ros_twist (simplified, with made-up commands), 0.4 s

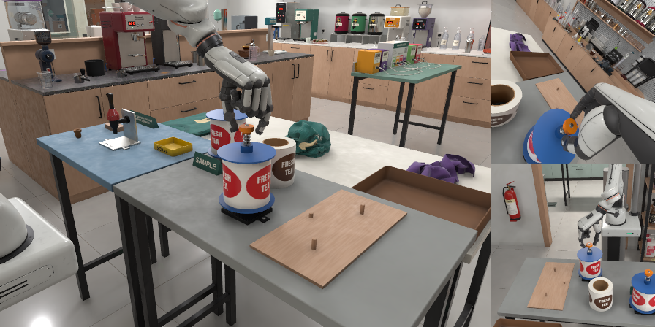R 613 -169 244, 0 0 -100, 38 -93 0, 26, tips 20 34 177, 22 99 178, 9 63 98, -14 59 85, -31 57 79. Camera -44 -753 507, 69 62 -38, 67 -75 0

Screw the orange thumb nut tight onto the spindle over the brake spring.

twist: {linear: {x: 0.005, y: 0.000, z: 0.001}, angular: {x: 0.00, y: 0.00, z: 0.29}}
gripper: {position: 0.025}
thumb: {thumb_x: 0.000, thumb_y: 0.000, thumb_z: 0.000}
index: {index_x: -0.001, index_y: -0.003, index_z: 0.000}
middle: {middle_x: 0.000, middle_y: -0.002, middle_z: 0.010}
ring: {ring_x: 0.000, ring_y: -0.001, ring_z: 0.011}
little: {little_x: 0.000, little_y: 0.000, little_z: 0.004}
